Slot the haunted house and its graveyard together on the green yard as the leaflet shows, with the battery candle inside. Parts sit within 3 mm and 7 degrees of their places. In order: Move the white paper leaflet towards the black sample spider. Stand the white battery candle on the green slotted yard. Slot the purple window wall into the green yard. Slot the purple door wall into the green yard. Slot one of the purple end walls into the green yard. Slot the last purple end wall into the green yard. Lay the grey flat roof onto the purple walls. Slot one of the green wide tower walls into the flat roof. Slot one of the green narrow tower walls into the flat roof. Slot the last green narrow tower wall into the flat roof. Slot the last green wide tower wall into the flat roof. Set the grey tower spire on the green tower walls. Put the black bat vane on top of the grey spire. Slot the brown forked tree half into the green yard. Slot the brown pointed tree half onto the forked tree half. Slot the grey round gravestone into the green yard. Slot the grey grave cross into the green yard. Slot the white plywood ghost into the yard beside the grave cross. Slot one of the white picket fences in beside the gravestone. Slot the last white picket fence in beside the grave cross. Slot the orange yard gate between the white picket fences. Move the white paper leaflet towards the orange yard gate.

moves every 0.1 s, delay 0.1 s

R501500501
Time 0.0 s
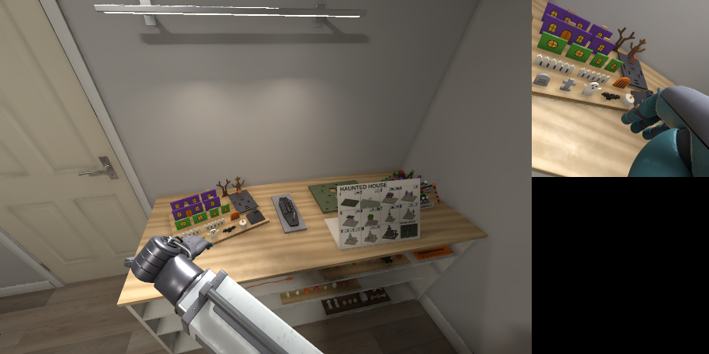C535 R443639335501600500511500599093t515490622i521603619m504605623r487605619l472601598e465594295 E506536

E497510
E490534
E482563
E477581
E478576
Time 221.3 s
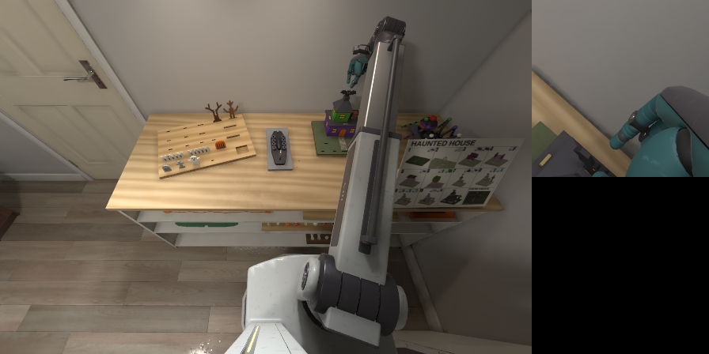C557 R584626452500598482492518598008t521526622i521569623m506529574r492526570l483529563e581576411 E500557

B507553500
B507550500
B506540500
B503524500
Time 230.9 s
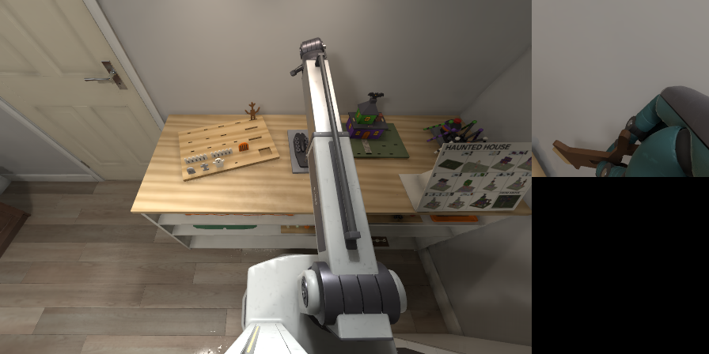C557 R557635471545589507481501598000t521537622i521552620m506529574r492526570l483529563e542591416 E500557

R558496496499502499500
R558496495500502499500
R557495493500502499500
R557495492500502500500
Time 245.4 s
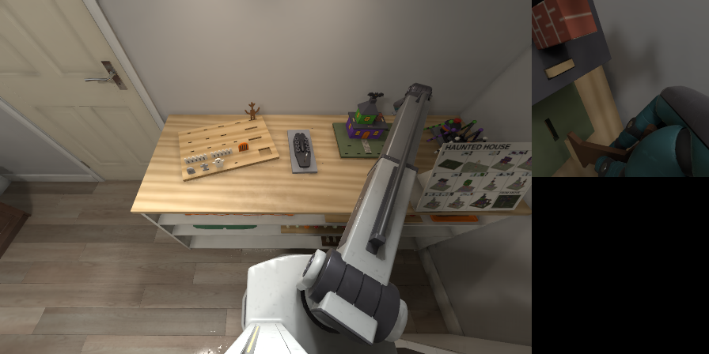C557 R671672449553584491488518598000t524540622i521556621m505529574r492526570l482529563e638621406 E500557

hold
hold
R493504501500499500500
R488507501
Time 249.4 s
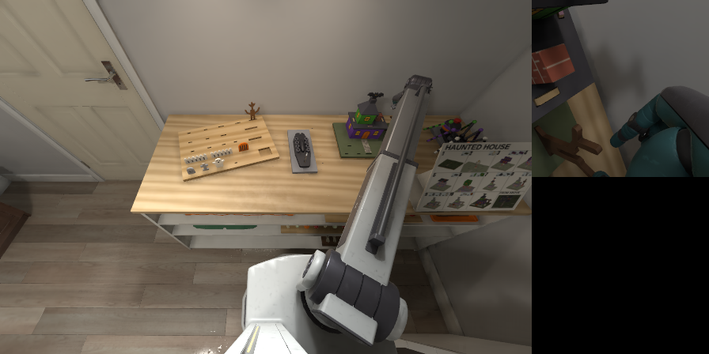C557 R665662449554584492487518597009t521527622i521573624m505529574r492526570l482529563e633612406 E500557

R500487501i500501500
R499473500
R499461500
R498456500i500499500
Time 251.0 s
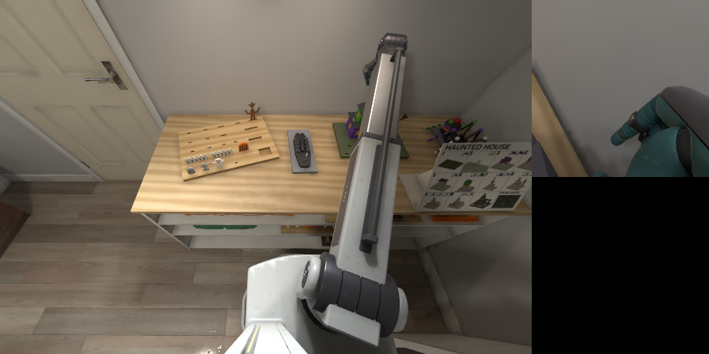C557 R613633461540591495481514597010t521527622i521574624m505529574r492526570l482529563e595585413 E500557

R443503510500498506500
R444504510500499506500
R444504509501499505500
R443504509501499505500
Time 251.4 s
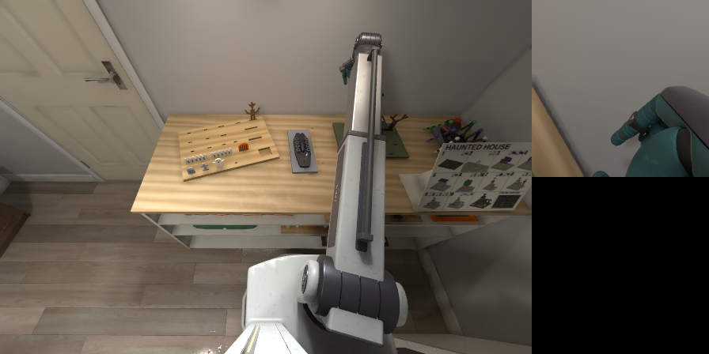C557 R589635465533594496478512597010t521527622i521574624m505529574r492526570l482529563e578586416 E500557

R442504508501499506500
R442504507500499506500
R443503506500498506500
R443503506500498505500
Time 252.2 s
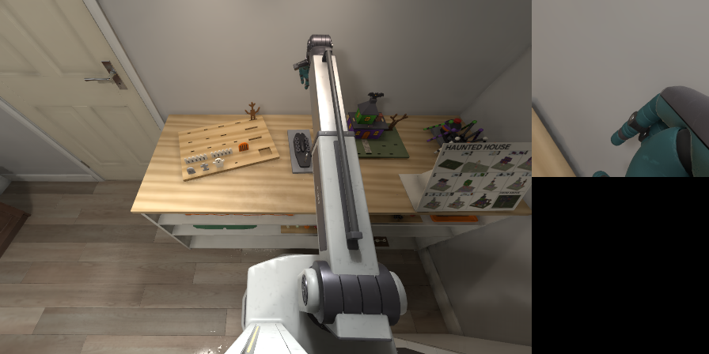C557 R540638469519598499473507596010t521527622i521574624m505529574r492526570l482529563e543589420 E500557

R443504503500499505500
R443504503501499506500
R442504502501499506500
R443503501501499506500
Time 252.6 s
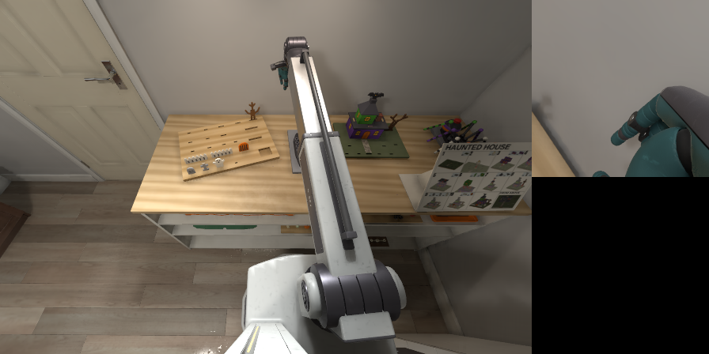C557 R516640471512599499472504596010t521527622i521574624m505529574r492526570l482529563e525591421 E500557

R443503501500499506500
R444504500500499506500
R446510500501499505500
R452517500501500505500
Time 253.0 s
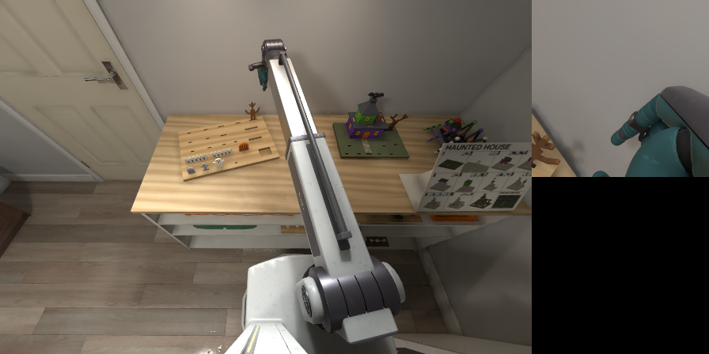C557 R492642471505600500470501596010t521527622i521574624m505529574r492526570l482529563e508593421 E500557

R464527500500500504500
R475533501500500503500
R487532500
R495525500
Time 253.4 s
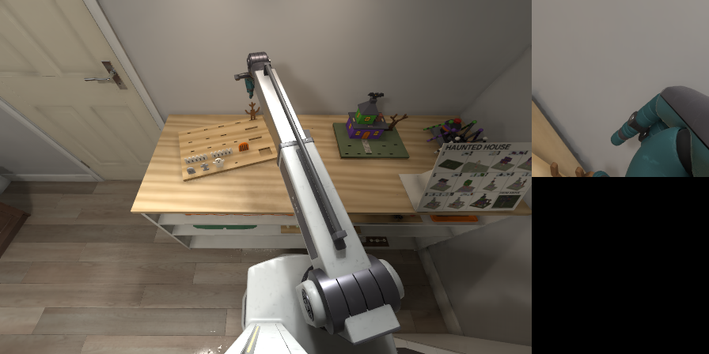C557 R480653471501600500471500596010t521527622i521574624m505529574r492526570l482529563e500602422 E500557

R500517500
R501510500
hold
R502501500
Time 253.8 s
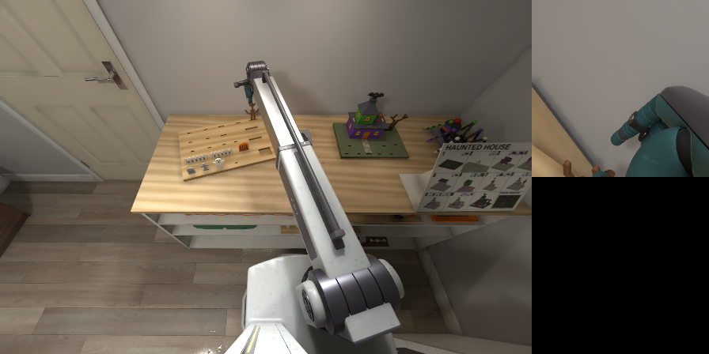C557 R479660470501600500471500596010t521527622i521574624m505529574r492526570l482529563e499609421 E500557

hold
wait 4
R502500501
hold
R502499500
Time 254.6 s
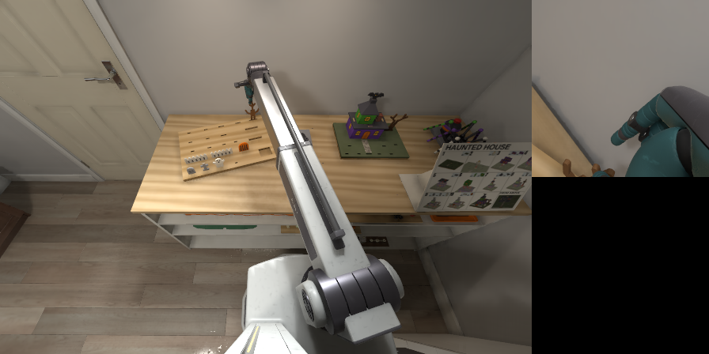C557 R480660471501600500471500596010t521527622i521574624m505529574r492526570l482529563e499609422 E500557

hold
hold
R502508500500499501500
R503516500
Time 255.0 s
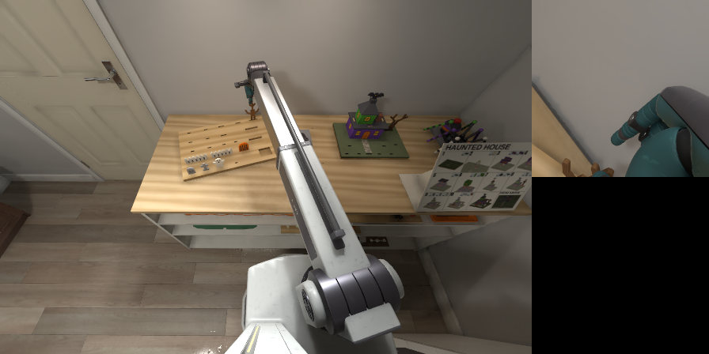C557 R480661470501600500470500595010t521527622i521574624m505529574r492526570l482529563e499610421 E500557

R503519500500499501500
R502515500
R501509500
hold
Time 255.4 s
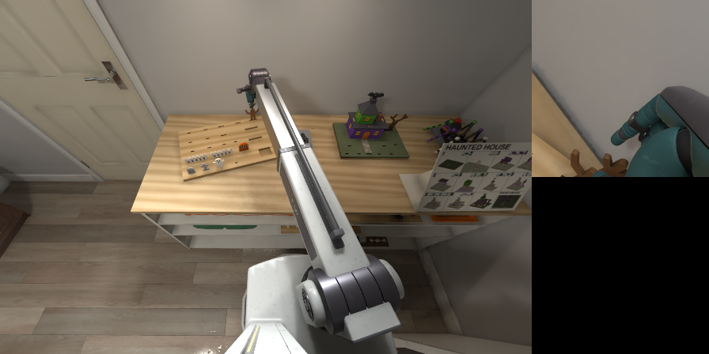C557 R481667470500600500469500595010t521527622i521574624m505529574r492526570l482529563e500616421 E500557

hold
hold
Rt499512500i500490499
R501500500i501489499
Ri501489499
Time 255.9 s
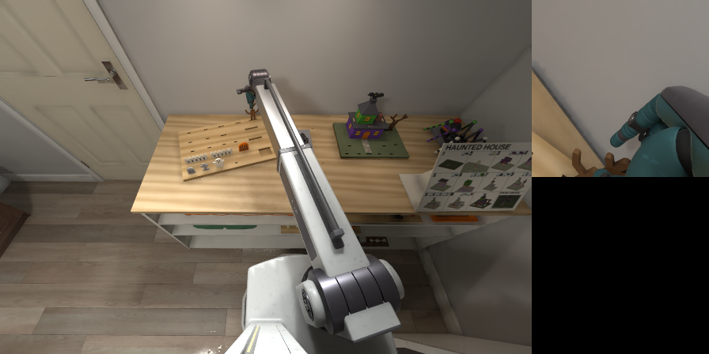C557 R480667470500600500469500595000t521535623i521566623m505529574r492526570l482529563e500616421 E500557

Rt500504500i500491498
Ri499490498
Ri499491498
Ri499492498
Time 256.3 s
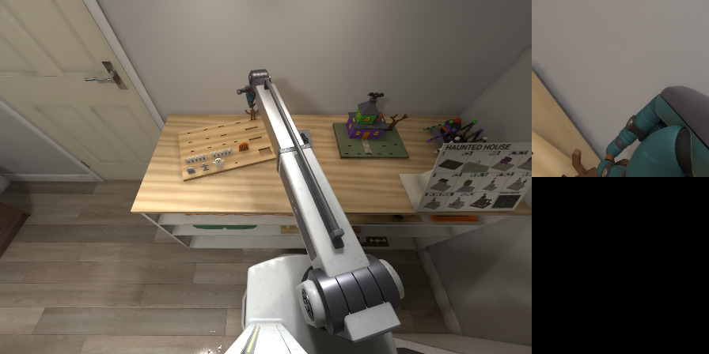C557 R480667470500600500469500595000t521538623i521556621m505529574r492526570l482529563e500616421 E500557

Rt501503499i499491497
Rt501505498i500494498
Rt501508496i500496498
Rt501509496
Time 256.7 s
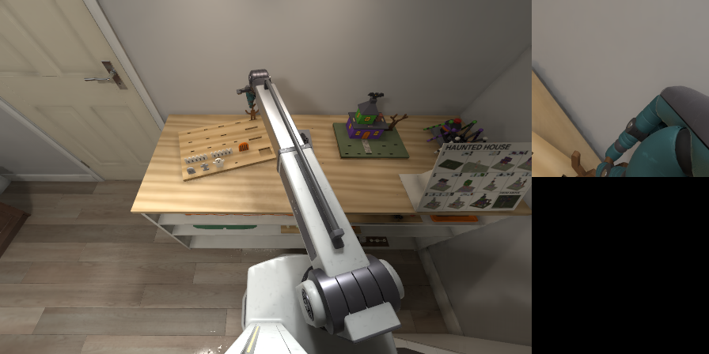C557 R480667470500600500469500595000t521537623i521554621m505529574r492526570l482529563e500616421 E500557

Rt502510496i499493497
R501499500t503510496i500494498
R501495500
R501489500
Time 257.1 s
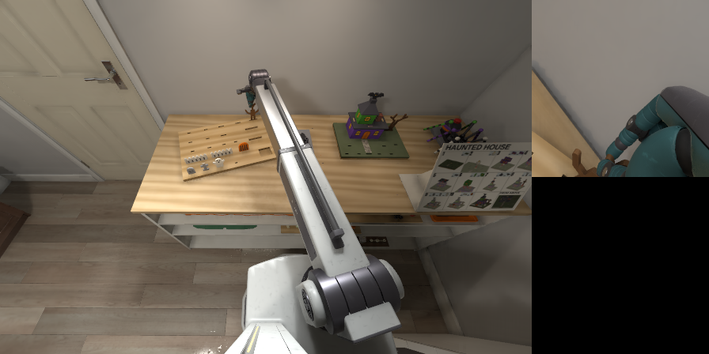C557 R480667470500600500469500595000t522539622i522556621m505529574r492526570l482529563e500615421 E500557

R501480500
R501472500
R501461500
R501455500
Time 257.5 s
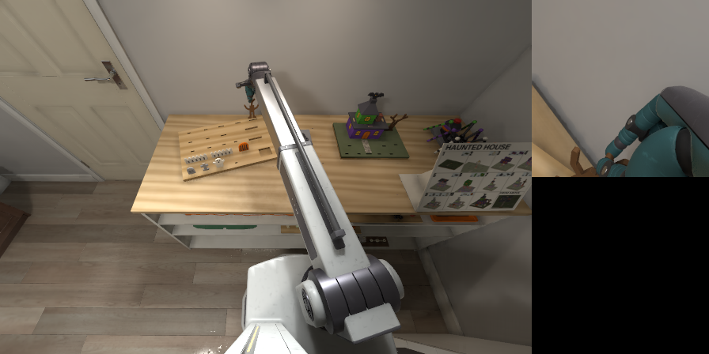C557 R480656470500600500469500595000t522539622i522556621m505529574r492526570l482529563e500605421 E500557

R502452500
R502451500
R501451500
R501451499
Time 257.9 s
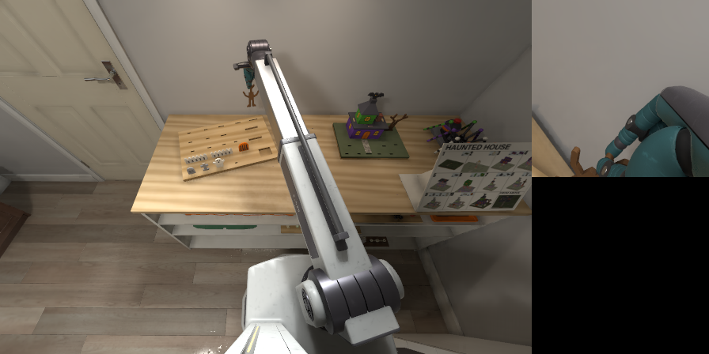C557 R481636470500600500469500595000t523539622i522556621m505529574r492526570l482529563e500588421 E500557

R502449496
R503447493
R505445489
R505444486
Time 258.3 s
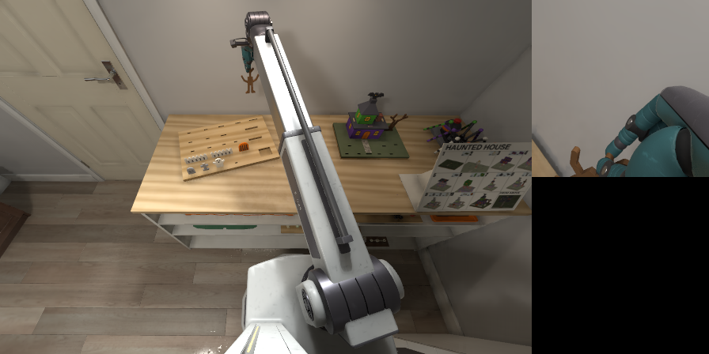C557 R481614468500600500469500595000t523539622i522556621m505529574r492526570l482529563e501569419 E500557

R506446485
R505450486
R504461490
R503473493
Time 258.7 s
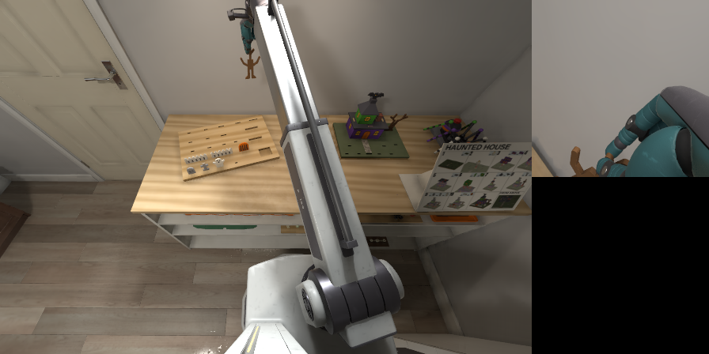C557 R483593462500600500469499595000t523539622i522556621m505529574r492526570l482529563e502551414 E500557

R503483496
R502490498
R502495499
hold
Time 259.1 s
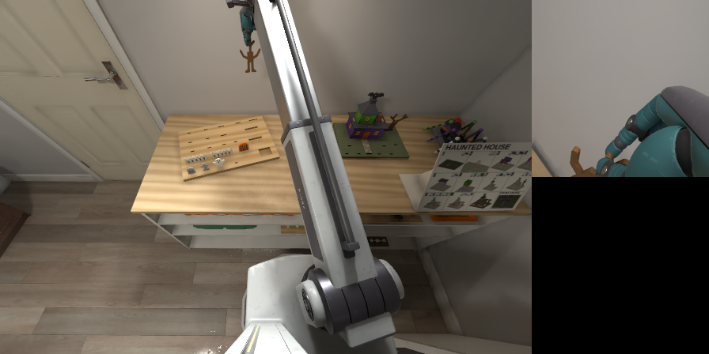C557 R483589461500600500469500595000t523539622i522556621m505529574r492526570l482529563e503547413 E500557

hold
hold
B500496500
B500485500
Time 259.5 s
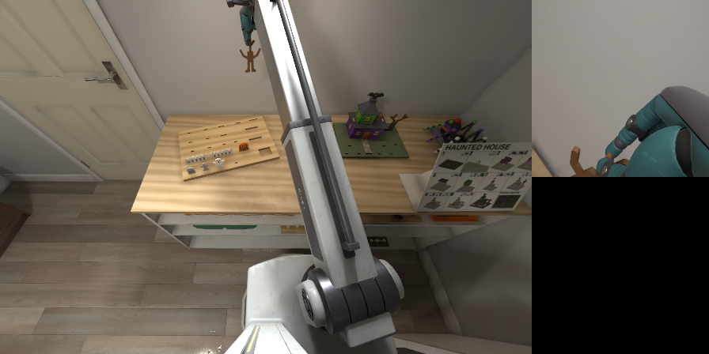C557 R483589461500600500469500595000t523539622i522556621m505529574r492526570l482529563e503547413 E500557

B500470500
B501456500
B501447500
R500500501 B501442500
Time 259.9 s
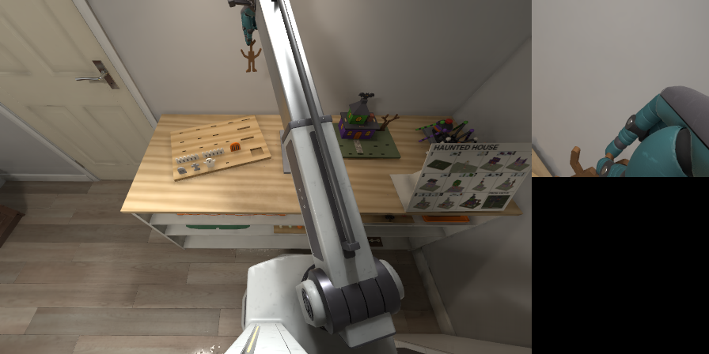C557 R491592459500600500470500595000t523539622i522556621m505529574r492526570l482529563e510550411 E500557

B501445500
B501452500
B500463500
B500478500
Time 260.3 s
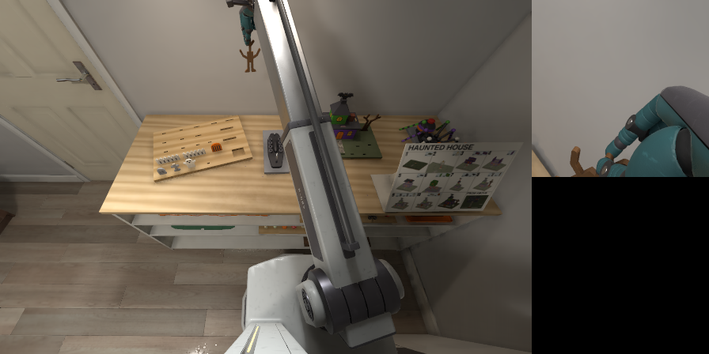C557 R486594460499600500469500595000t523539622i522556621m505529574r492526570l482529563e505552413 E500557

hold
hold
hold
hold
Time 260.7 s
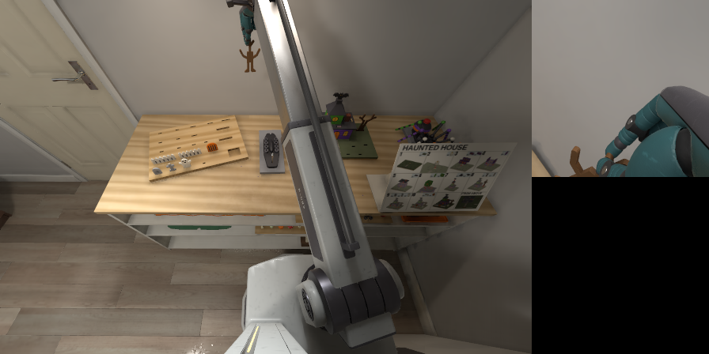C556 R483589464500600500469500595000t523539622i522556621m505529574r492526570l482529563e503547416 E500557

hold
R513502501500504500500
R526506502500509500500
R540509503500514500500
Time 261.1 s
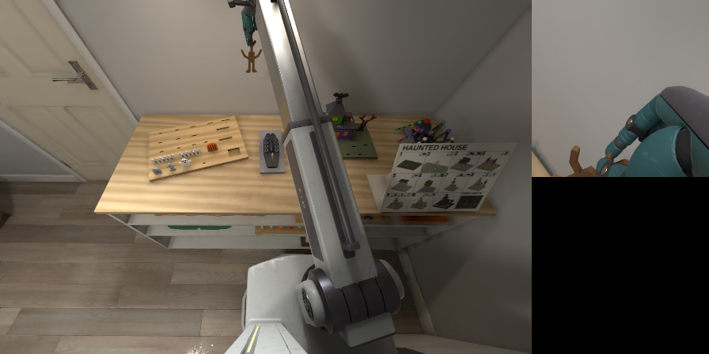C556 R488590464500600500475500597000t523539622i522556621m505529574r492526570l482529563e506548416 E500557

R550511504500518500500
R555512505500519499500
R556513504500520499500
R556513503500520499500
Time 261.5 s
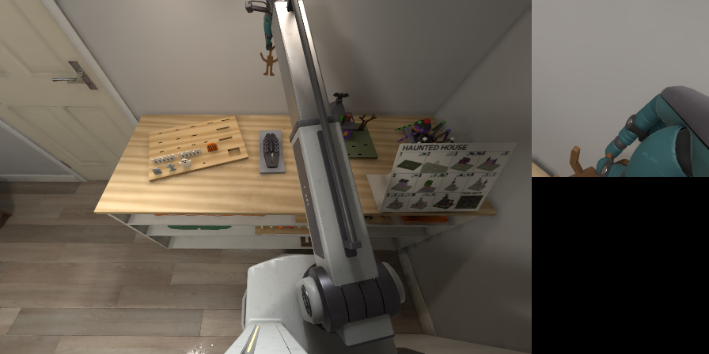C556 R509595466500600500501500600000t523539622i522556621m505529574r492526570l482529563e518553415 E500557

R556513502500520499500
R556513501500520499500
R557513501500520498500
R557513500500521498500
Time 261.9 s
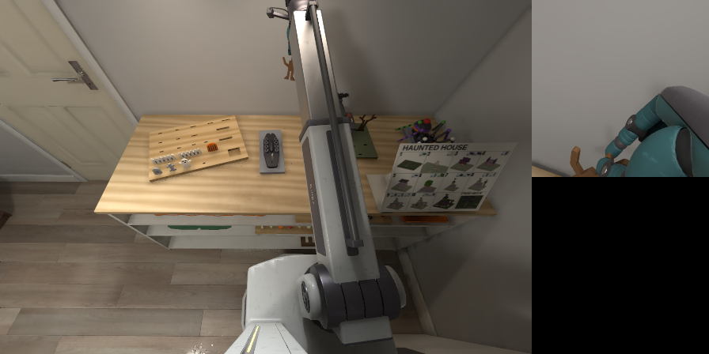C556 R532600466501600500529499596000t523539622i522556621m505529574r492526570l482529563e531558415 E500557

R556513499500521499500
R556513498500520499500
R556513497500520498500
R555513496500520498500
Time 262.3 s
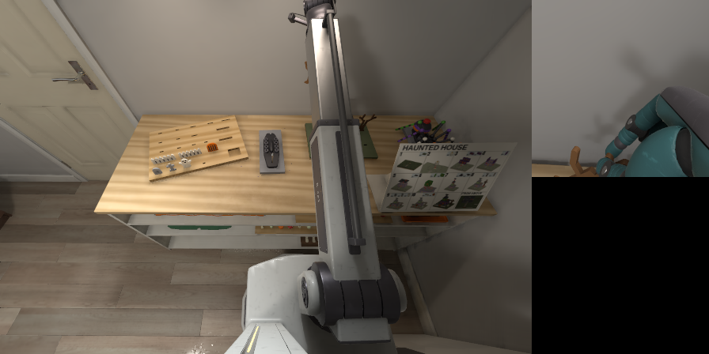C556 R555606465502600500555499583000t523539622i522556621m505529574r492526570l482529563e543563416 E500557

R556513496499521499500
R556513495499520499500
R556513494499520499500
R555513493500520499500
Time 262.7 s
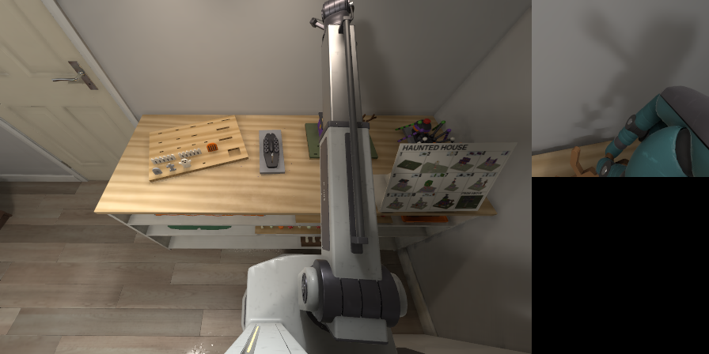C556 R578611463503600499577499564000t523539622i522556621m505529574r492526570l482529563e557567419 E500557

R554513493500520499500
R555513492499520499500
R555513491499521499500
R555512490499520499500
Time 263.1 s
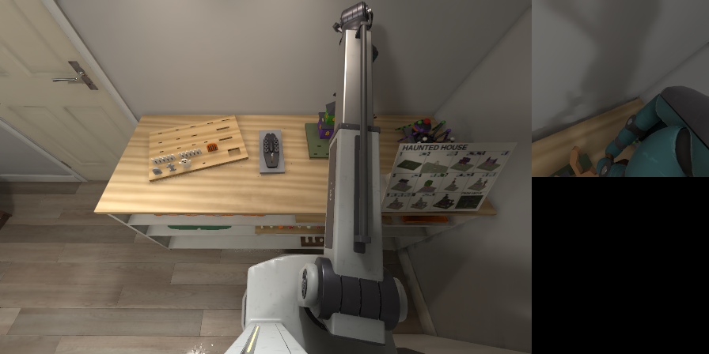C556 R601616460503600497592499539000t523539622i522556621m505529574r492526570l482529563e572572423 E500557

R553514489499520499500
R550519489499518499500
R544525490499516499500
R532532493499512499500
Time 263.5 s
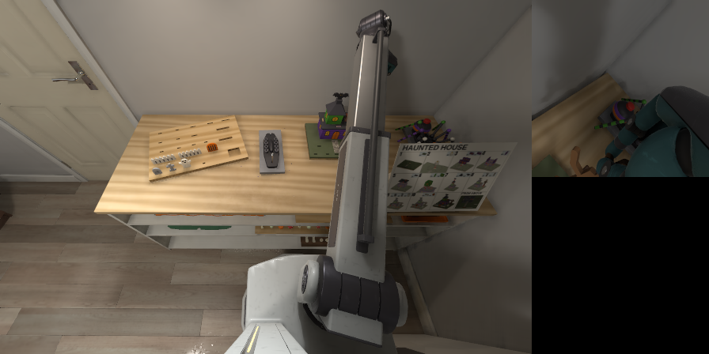C556 R621624455503600496599498514000t523539622i522556621m505529574r492526570l482529563e588578426 E500557

R520536496500508499500
R509532499
R503524500
R500517500
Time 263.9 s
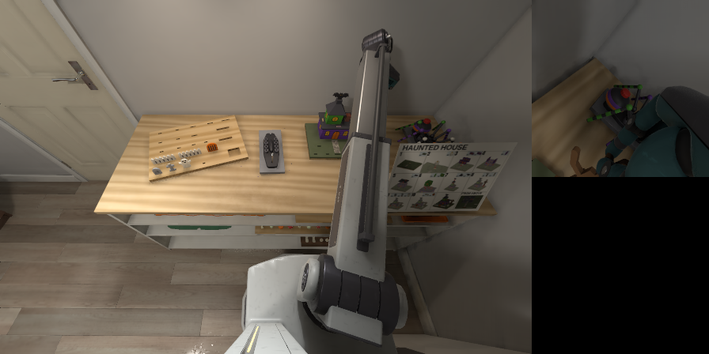C556 R626637454503600496600497507000t523539622i522556621m505529574r492526570l482529563e592590426 E500557

R500510500
R500505500
hold
hold
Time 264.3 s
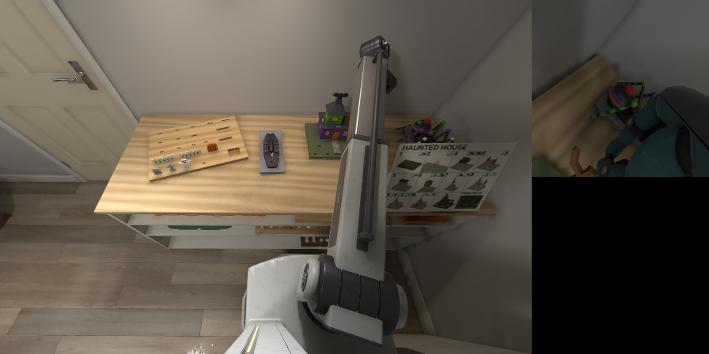C556 R626640454503600496600497507000t523539622i522556621m505529574r492526570l482529563e592593426 E500557

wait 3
R499500501
hold
R499500500
hold
hold
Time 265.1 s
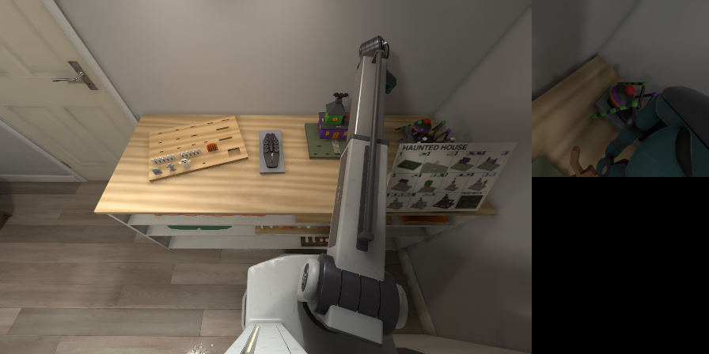C556 R626640454503600496600497507000t523539622i522556621m505529574r492526570l482529563e591593426 E500557

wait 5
R500502498499500500500
R500505496499499500500
R500505497
R500504499
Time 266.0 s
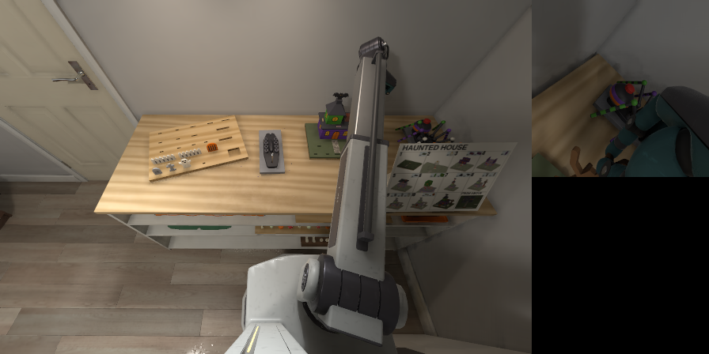C556 R626641453503600495600497508000t523539622i522556621m505529574r492526570l482529563e591594425 E500557

R500505500
R500508500
R501511500
R501512501
